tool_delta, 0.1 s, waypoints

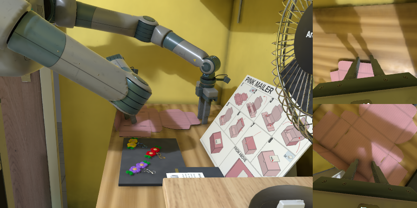R -97 400 1052, 24 96 16, 56 0 -83, 50. L 232 399 1087, 0 99 15, 26 15 -95, 40. Base. Camera 416, 1 30 96, 100 -5 0

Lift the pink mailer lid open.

R499501506499500500501 L492499493506499506501 B500500500
